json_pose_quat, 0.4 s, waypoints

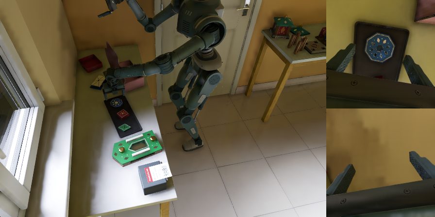R 625 -226 450, 95 22 -21, 20 5 98, 110. L 610 194 77, 2 -24 -97, -99 -12 1, 97. Base. Camera 586 1310 1100, -17 -67 -73, -97 25 0
{"right": {"position": [0.625, -0.226, 0.450], "rotation": [0.392, 0.483, 0.608, 0.493], "gripper": 0.110}, "left": {"position": [0.610, 0.194, 0.077], "rotation": [0.082, 0.744, -0.657, 0.089], "gripper": 0.097}, "base": [0.000, 0.000, 0.000]}

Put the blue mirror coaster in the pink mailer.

{"left": {"position": [0.610, 0.191, 0.021], "rotation": [0.082, 0.741, -0.660, 0.092], "gripper": 0.090}}
